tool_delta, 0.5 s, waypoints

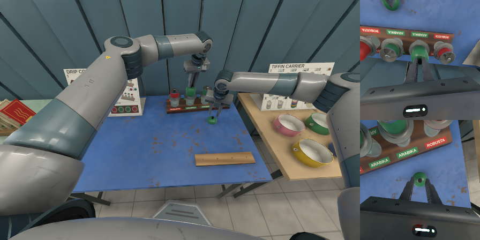R 208 530 516, 7 98 20, 94 0 -35, 36. L 72 425 659, -10 97 24, -94 -1 -35, 14. Base. Head 7 49. Camera 602, 0 76 66, 100 0 0

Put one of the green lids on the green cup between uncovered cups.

R500501500499500500500 L500500503501506500486 B500500500
